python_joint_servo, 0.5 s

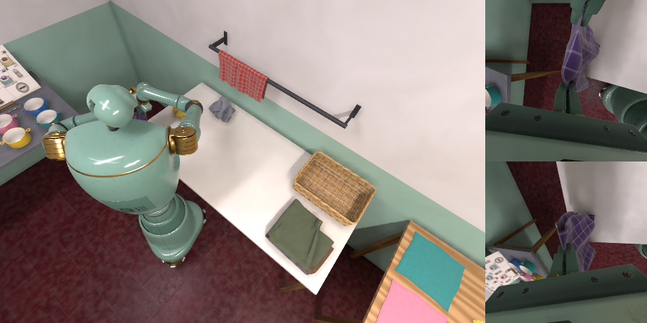R joints 71 10 -77 83 88 -82 -43, 502 81 174, 17 41 -90, -65 -64 -41, 3. L joints 55 35 -69 126 89 -141 80, 419 160 170, 40 17 -90, -65 -64 -41, 3. Torso joints 368. Base. Camera -544 -381 1288, 50 -10 -86, -9 -99 6
right.servo_j([1.246, 0.166, -1.342, 1.456, 1.529, -1.433, -0.756])
right.gripper.move(0.003)
left.servo_j([0.965, 0.617, -1.212, 2.207, 1.548, -2.453, 1.404])
left.gripper.move(0.003)
torso.move(0.368)
base.move(0.000, 0.000, 0.000)

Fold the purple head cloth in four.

right.servo_j([1.225, 0.142, -1.332, 1.423, 1.463, -1.370, -0.796])
right.gripper.move(0.001)
left.servo_j([0.948, 0.640, -1.209, 2.201, 1.475, -2.436, 1.353])
left.gripper.move(0.001)
